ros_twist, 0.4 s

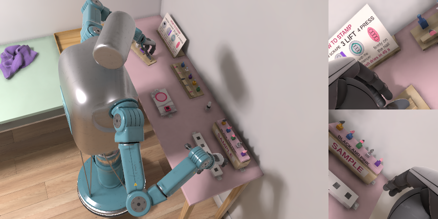R 364 -436 1003, 0 0 -100, 100 0 0, 96, tips 15 -12 123, 21 106 124, 4 106 125. L 438 467 862, 0 0 -100, -96 -27 0, 12, tips 15 -33 125, 21 -61 125, 4 -60 126. Base. Camera -157 -846 2213, 30 51 -80, 91 -40 9

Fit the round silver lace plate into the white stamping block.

right_twist: {linear: {x: 0.000, y: 0.000, z: 0.000}, angular: {x: 0.00, y: 0.00, z: 0.00}}
right_gripper: {position: 0.096}
right_thumb: {thumb_x: 0.000, thumb_y: 0.000, thumb_z: 0.000}
right_index: {index_x: 0.000, index_y: 0.000, index_z: 0.000}
right_middle: {middle_x: 0.000, middle_y: 0.000, middle_z: 0.000}
left_twist: {linear: {x: 0.000, y: 0.000, z: 0.000}, angular: {x: 0.00, y: 0.00, z: 0.00}}
left_gripper: {position: 0.000}
left_thumb: {thumb_x: 0.000, thumb_y: -0.014, thumb_z: 0.000}
left_index: {index_x: 0.000, index_y: 0.015, index_z: 0.000}
left_middle: {middle_x: 0.000, middle_y: 0.016, middle_z: 0.000}
cmd_vel: {linear: {x: 0.000, y: 0.000}, angular: {z: 0.000}}
